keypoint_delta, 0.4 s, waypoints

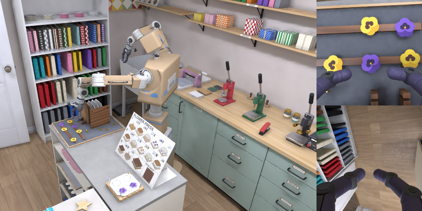R -273 839 2376, -36 90 22, 41 37 -84, 12, tips 0 -14 146, 0 14 146. L -568 1103 1743, -27 94 -21, -60 1 80, 49, tips 0 33 131, 0 -32 131. Base. Camera 2031, 3 48 88, 100 -5 0

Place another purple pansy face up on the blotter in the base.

R500500500499498504502502496t500500500i500500500 L493553495495499506501500498t500500501i500500500 B500500500
